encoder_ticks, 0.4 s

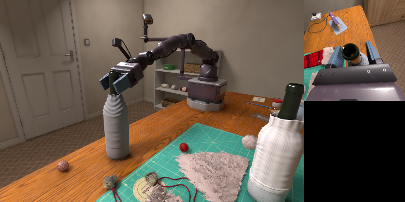R joints 5 68 6 41 2 6 -8, 746 -31 260, 91 0 -41, 0 -100 0, 60. Camera 1053 381 372, -74 -60 -31, -63 78 1
2106,2819,2118,2514,2074,2112,1954,60

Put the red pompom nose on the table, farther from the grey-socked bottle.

2100,2733,2092,2630,2078,2150,1970,60
